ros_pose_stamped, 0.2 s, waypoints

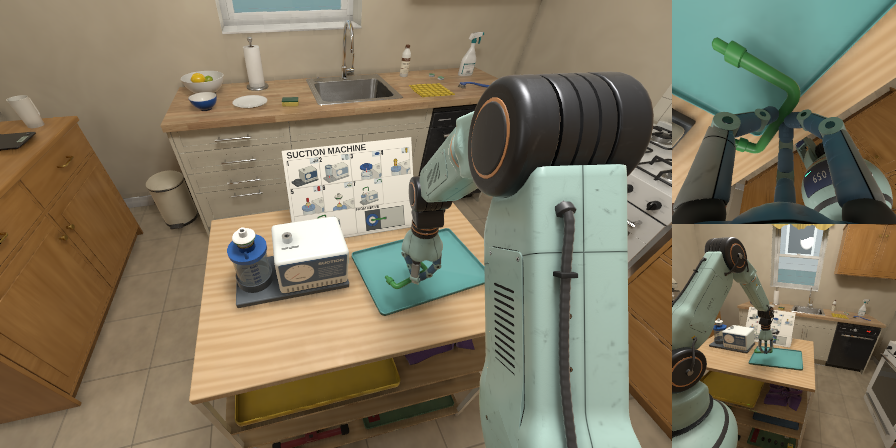R 416 -187 94, -9 -4 -99, -98 -17 10, 5, tips 0 -16 145, 4 7 143, -6 7 143. Base. Camera 48 180 704, 69 -27 -67, -36 -93 0
pose: {position: {x: 0.4155, y: -0.1868, z: 0.0938}, orientation: {x: 0.764, y: -0.643, z: -0.021, w: 0.046}}
gripper: {position: 0.0055}
thumb: {thumb_x: 0.0000, thumb_y: -0.0156, thumb_z: 0.1449}
index: {index_x: 0.0043, index_y: 0.0065, index_z: 0.1431}
middle: {middle_x: -0.0059, middle_y: 0.0065, middle_z: 0.1428}
base: {forward: 0.0000, left: 0.0000, turn_left: 0.000}

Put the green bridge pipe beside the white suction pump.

pose: {position: {x: 0.4219, y: -0.1827, z: 0.1210}, orientation: {x: 0.805, y: -0.586, z: -0.038, w: 0.082}}
gripper: {position: 0.0271}
thumb: {thumb_x: 0.0000, thumb_y: 0.0133, thumb_z: 0.1254}
index: {index_x: -0.0228, index_y: -0.0133, index_z: 0.1147}
middle: {middle_x: 0.0215, middle_y: -0.0123, middle_z: 0.1162}
